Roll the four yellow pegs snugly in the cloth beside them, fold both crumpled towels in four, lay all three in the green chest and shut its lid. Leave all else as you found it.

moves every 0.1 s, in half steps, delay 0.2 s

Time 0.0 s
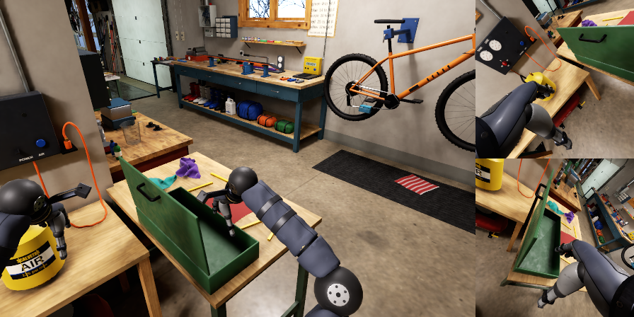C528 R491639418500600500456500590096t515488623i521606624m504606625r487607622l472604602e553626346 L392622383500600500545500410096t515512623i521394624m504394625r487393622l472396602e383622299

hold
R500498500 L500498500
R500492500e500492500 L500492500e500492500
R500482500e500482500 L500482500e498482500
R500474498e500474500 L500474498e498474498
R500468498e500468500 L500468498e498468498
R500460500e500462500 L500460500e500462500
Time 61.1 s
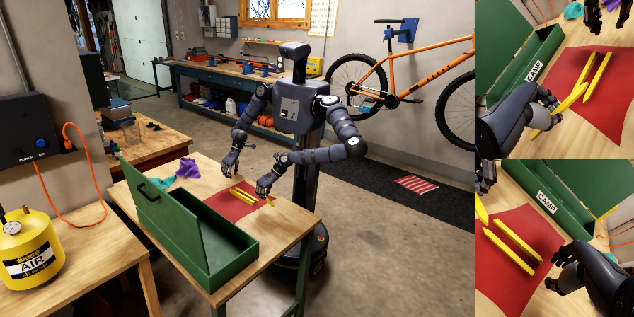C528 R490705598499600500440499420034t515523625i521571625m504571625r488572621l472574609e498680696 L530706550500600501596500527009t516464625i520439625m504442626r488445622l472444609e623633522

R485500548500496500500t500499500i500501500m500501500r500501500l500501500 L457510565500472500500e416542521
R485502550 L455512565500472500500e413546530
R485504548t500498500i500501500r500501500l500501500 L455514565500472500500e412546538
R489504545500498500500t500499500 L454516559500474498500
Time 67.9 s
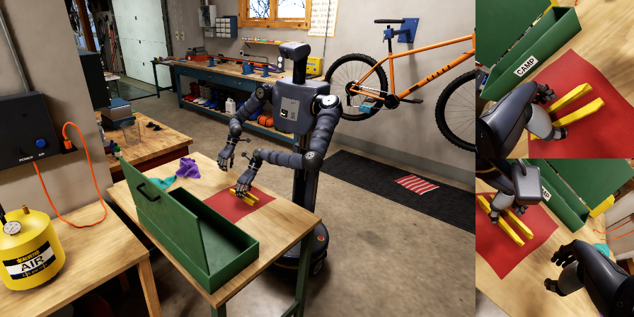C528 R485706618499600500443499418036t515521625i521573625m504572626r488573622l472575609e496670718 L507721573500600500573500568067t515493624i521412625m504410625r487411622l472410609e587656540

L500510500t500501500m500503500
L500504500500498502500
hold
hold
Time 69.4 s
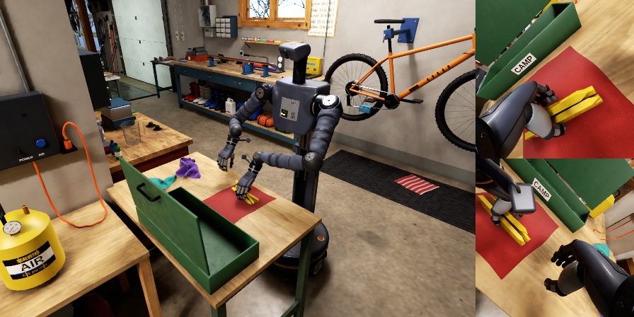C528 R485706618499600500443499418036t515521625i521573625m504572626r488573622l472575609e496670718 L507723573500600500573500569053t515486624i521419625m504417625r488418622l473417609e588657541

Lt500501500i500501500m500501500r500502500l500502500
Lt500496500i500503500m500502500
Lt501492500i500504500m500502500r500504500l500504500
Lt501500500i500501500m500501500
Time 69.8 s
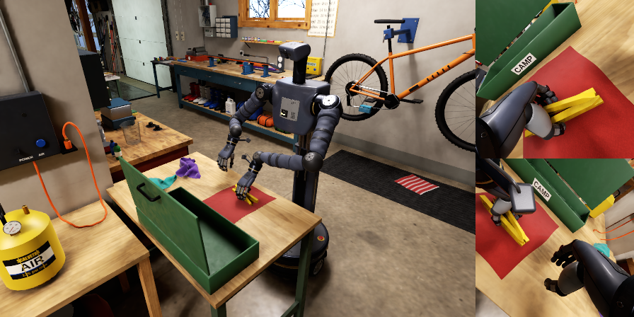C528 R485706618499600500443499418036t515521625i521573625m504572626r488573622l472575609e496670718 L507723573500600500573500569049t515484624i521421625m504419625r488420622l472418609e588657541

Lt500497500i500503500m500503500
Lt500503500i500501500m500504500
Li500501500
Li500499500
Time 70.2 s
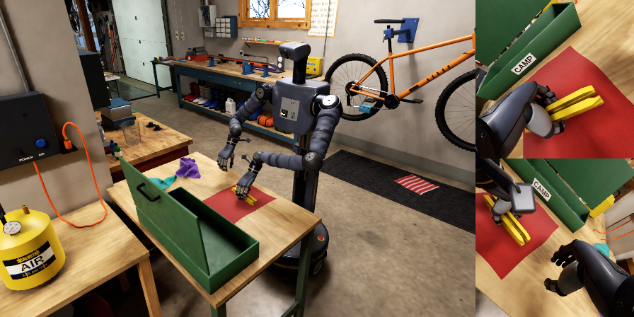C528 R485706618499600500443499418036t515521625i521573625m504572626r488573622l472575609e496670718 L507723573500600500573500569042t515480624i521425625m504422625r488423622l472421609e588657541

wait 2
L502500500t500497500i500502500m500501500r500502500l500502500
L502500500498498498500t500493499i500504499m500502499r500503500l500503500
Lt500499500i500501500m500501500
L500500502500496500500t500495500i500503500m500502500r500503500l500503500
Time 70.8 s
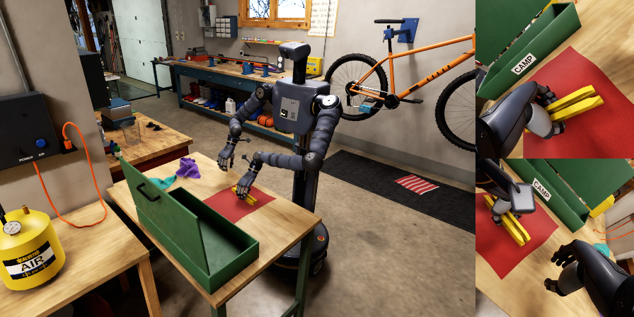C528 R485706618499600500443499418036t515521625i521573625m504572626r488573622l472575609e496670718 L507723573500600500572500569039t515480624i521426625m504425625r488425622l472423609e587657541

L500500500500494500500t500501500i500499500m500499500l500502500
L500500500t500496500i500503500m500501500r500502500l500502500
L500500500500496500500t500493499i500504500m500502500
L500500502500496500500t500494499i500503500r500502500l500502500
